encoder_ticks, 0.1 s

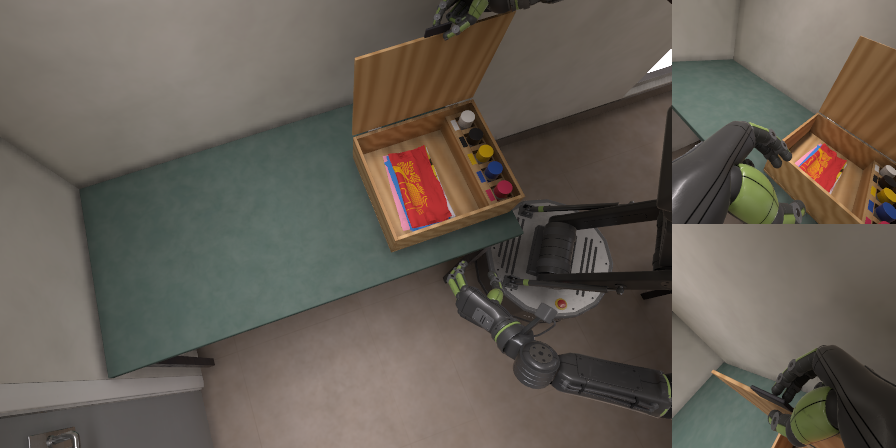R joints 103 28 -86 85 53 -55 129, 675 -25 460, 47 73 -49, 82 -57 -8, 15, tips 15 32 124, 24 62 125, 6 62 125, -10 40 67, -21 39 60. L joints 45 93 -54 88 153 -50 -10, 451 421 288, 4 -81 -58, -100 -5 1, 46, tips 15 -17 125, 24 -77 125, 6 -77 125, -10 -40 66, -21 -39 59. Torso joints 472. Base. Camera 648 696 1194, 13 -30 -95, -95 -32 -3
3217,2364,1069,3010,2652,1418,3514,15,15,32,124,24,62,125,6,62,125,-10,40,67,-21,39,60,2564,3102,1429,3045,3786,1483,1932,46,15,-17,125,24,-77,125,6,-77,125,-10,-40,66,-21,-39,59,472,0,0,2048

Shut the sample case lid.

3217,2349,1061,3059,2582,1387,3559,15,15,32,124,24,62,126,6,62,125,-10,39,66,-21,39,60,2565,3102,1430,3045,3785,1483,1933,45,15,-17,124,24,-77,125,6,-77,126,-10,-40,66,-21,-40,59,472,0,0,2048
